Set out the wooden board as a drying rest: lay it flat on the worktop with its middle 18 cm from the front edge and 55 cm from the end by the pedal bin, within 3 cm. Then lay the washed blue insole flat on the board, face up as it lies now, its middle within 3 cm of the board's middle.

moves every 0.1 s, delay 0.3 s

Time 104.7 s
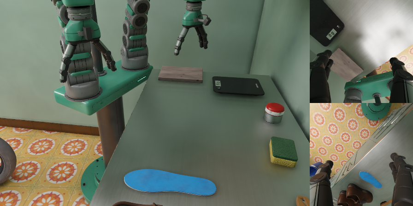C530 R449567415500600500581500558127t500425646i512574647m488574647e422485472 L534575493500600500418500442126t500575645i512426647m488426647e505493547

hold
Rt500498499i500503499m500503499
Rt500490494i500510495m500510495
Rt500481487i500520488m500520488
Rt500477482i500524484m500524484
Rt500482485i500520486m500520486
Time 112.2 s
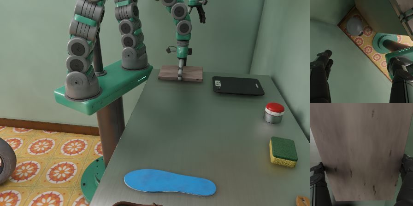C530 R532621542500600499518501598127t500415639i512588638m488588638e482511546 L555575616500600500418500442126t500575645i512426647m488426647e500496644

R493497447
R493498445500500500500e499496463
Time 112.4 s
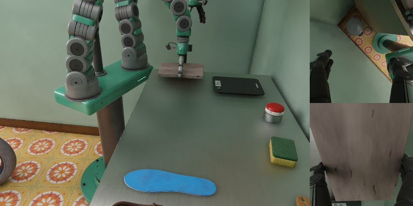C530 R531615536500600500518500598127t500415639i512588638m488588638e480508541 L555575616500600500418500442126t500575645i512426647m488426647e500496644

R493499444e499497463
R492500444e499498462
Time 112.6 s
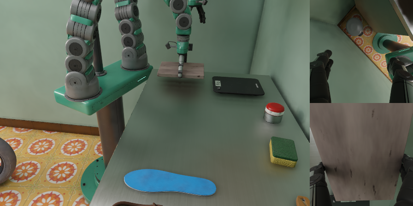C530 R530614526500600500518500598127t500415639i512588638m488588638e480506532 L555575616500600500418500442126t500575645i512426647m488426647e500496644

R492500445e499499461
R493499445e499499461
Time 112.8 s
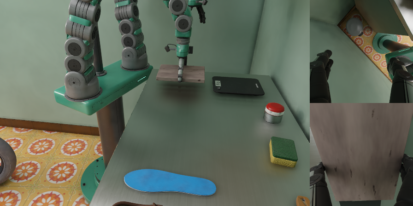C530 R529614514500600501518499598127t500415639i512588638m488588638e480506524 L555575616500600500418500442126t500575645i512426647m488426647e500496644

R493499445e499500461
R493499444e498501461
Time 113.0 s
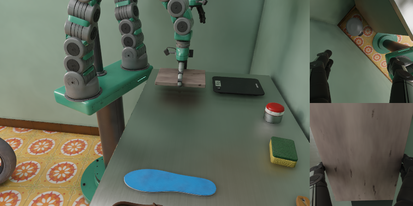C530 R527614502500600501518499598127t500415639i512588638m488588638e479505515 L555575616500600500418500442126t500575645i512426647m488426647e500496644

R493500444t500529510m500477510e498502461
R493500445e498503460
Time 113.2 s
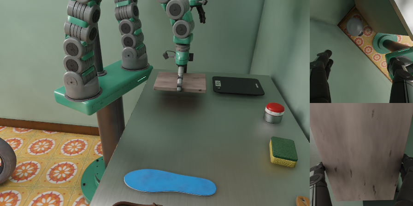C530 R526614490500600501518499598127t500415639i512588638m488588638e479505506 L555575616500600500418500442126t500575645i512426647m488426647e499496644

R493500445e498504460
R493499444e498505461
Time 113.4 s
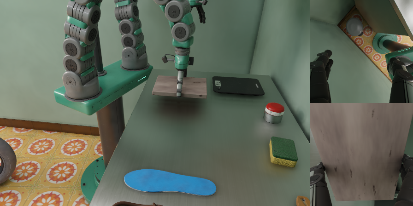C530 R524614477500600501518499598127t500415639i512588638m488588638e479506497 L555575616500600500418500442126t500575645i512426647m488426647e499496644

R493499444
R493499445
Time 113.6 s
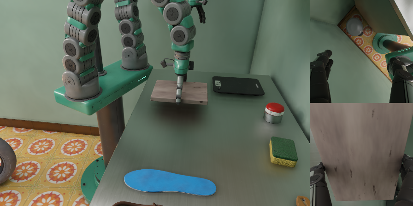C530 R522614466500600501518499598127t500415639i512588638m488588638e478507488 L555575616500600500418500442126t500575645i512426647m488426647e499496644

R494500445
R494501447
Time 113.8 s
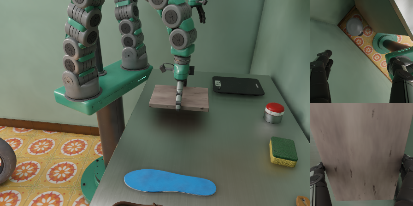C530 R521614453500600501518499598127t500415639i512588638m488588638e477508479 L555575616500600500418500442126t500575645i512426647m488426647e499496644

R494503454
R496507464
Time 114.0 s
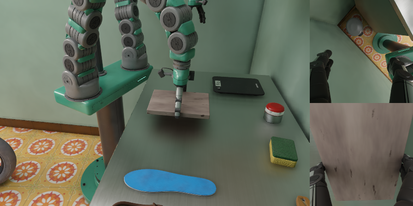C530 R520614445500600501518499598127t500415639i512588638m488588638e477509474 L555575616500600500418500442126t500575645i512426647m488426647e499496644

R498519480
R499526492
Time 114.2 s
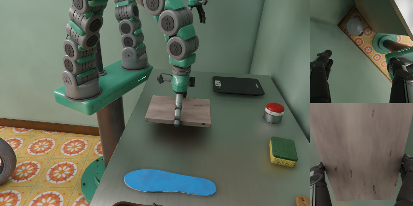C530 R518614430500600500518500598127t500415639i512588638m488588638e476512462 L555575616500600500418500442126t500575645i512426647m488426647e499496644

R500522498
R500514500
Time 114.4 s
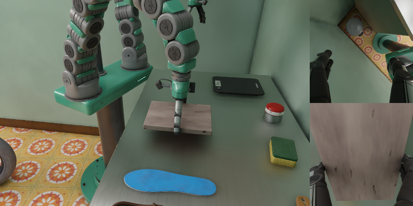C530 R517617423500600500518500598127t500415639i512588638m488588638e477515458 L555575616500600500418500442126t500575645i512426647m488426647e500496644

hold
R500501501
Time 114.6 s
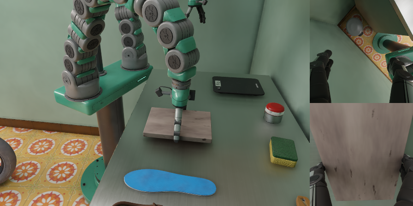C530 R517623422500600500518500598127t500415639i512588638m488588638e478518456 L555575616500600500418500442126t500575645i512426647m488426647e499496644

hold
hold
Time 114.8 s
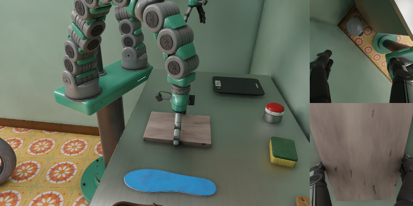C530 R517625422500600499518501598127t500415639i512587638m488588638e478518456 L555575616500600500418500442126t500575645i512426647m488426647e500496644

R500499500500500500500
hold
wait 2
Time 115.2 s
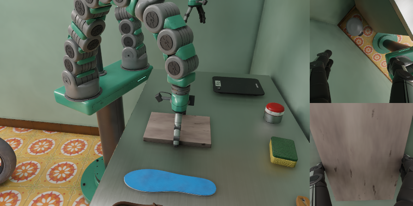C530 R517625422500600499518501598127t500415639i512587638m488588638e478518457 L555575616500600500418500442126t500575645i512426647m488426647e500496644

R500500500t500516507i500486506m500486506
Rt500503501i500498501m500498501
Rt500499500i500501500m500501500
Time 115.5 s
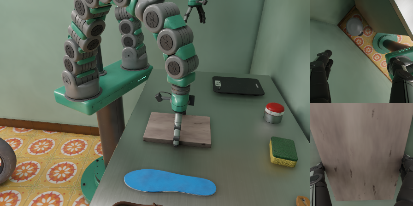C530 R517625422500600499518501598127t500413638i512588637m488589637e478518457 L555575616500600500418500442126t500575645i512426647m488426647e500496644

Rt500499499i500502499m500501499
Rt500499499i500502499m500502499
R500500500t500498498i500502498m500502498
Rt500491493i500507495m500508495
Rt500486488i500511492m500512492
Rt500489491i500510494m500510494
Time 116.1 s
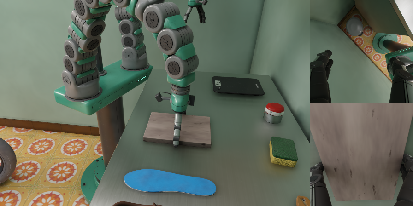C530 R517625422500600499518501598127t500412637i512590636m488591636e478518456 L555575616500600500418500442126t500575645i512426647m488426647e500496644

hold
Rt500498498m500501499
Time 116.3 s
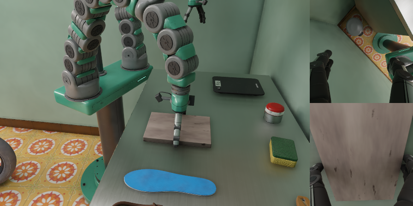C530 R517625422500600499518501598127t500404631i512596633m488597632e478518456 L555575616500600500418500442126t500575645i512426647m488426647e500496644

hold
hold
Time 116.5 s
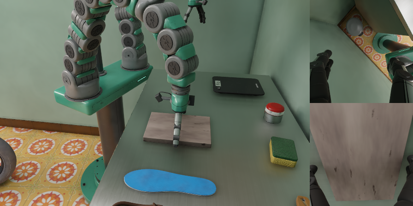C530 R517625422500600499518501598127t500399626i512602629m488602629e478518456 L555575616500600500418500442126t500575645i512426647m488426647e500496644

hold
R500495500t500504504i500495503m500495503
R500488500501500500500t500510509i500489507m500489507
R501477499t500512510i500488507m500487508
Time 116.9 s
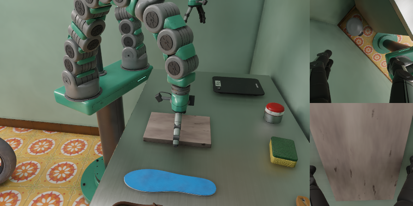C530 R517625422500600499518501598127t500399626i512602629m488601629e478518456 L555575616500600500418500442126t500575645i512426647m488426647e500496644

R503470496500501499500t500512510i500488507m500488508
R507475489499505498500t500512509i500490507m500490507
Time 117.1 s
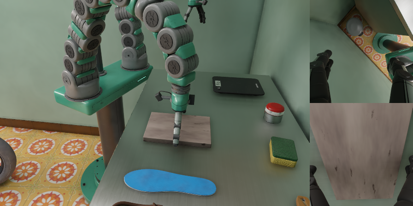C530 R517622422500600500518500598127t500402629i512597632m488596632e477517457 L555575616500600500418500442126t500575645i512426647m488426647e500496644

R512485480499508496500t500512508i500488508m500488508
R517493471498511494500t500514507i500489507m500488507
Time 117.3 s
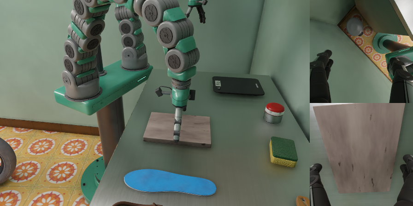C530 R518616422500600500519500598127t500410636i512590636m488589637e476514457 L555575616500600500418500442126t500575645i512426647m488426647e500496644

R520498465498514493500t500512504i500487506m500487505
R523500462498516492500i500488504m500487503
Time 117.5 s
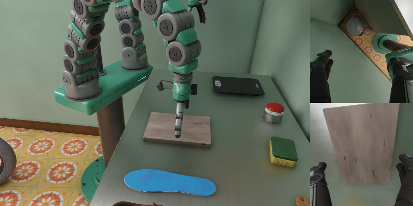C530 R520612418503600499524500597127t500417641i512584641m488583642e476513456 L555575616500600500418500442126t500575645i512426647m488426647e500496644

R524501461497516492500i500490502m500490501
R524500461497516492500i500489500m500488500
